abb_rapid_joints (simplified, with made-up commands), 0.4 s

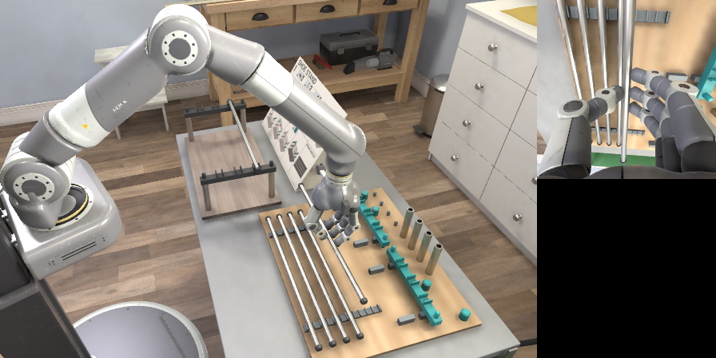R joints 23 48 -7 86 -10 58 -27, 598 -295 104, -5 1 -100, 93 -35 -5, 6, tips 0 -15 174, 30 14 178, 0 14 177, -30 14 177. Torso joints 721. Base. Camera 49 -799 900, 45 62 -64, 81 -59 -1
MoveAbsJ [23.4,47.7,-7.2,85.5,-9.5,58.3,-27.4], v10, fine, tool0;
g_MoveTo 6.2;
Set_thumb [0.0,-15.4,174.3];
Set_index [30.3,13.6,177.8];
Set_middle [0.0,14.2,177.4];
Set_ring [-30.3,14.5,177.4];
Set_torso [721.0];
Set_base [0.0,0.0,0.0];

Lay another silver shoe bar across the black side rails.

MoveAbsJ [15.5,36.7,-7.5,95.7,-9.5,57.0,-19.8], v300, fine, tool0;
g_MoveTo 0.0;
Set_thumb [0.0,4.6,164.6];
Set_index [30.3,0.7,172.0];
Set_middle [0.0,1.6,172.5];
Set_ring [-30.3,1.6,172.5];
Set_base [-0.1,0.0,0.0];
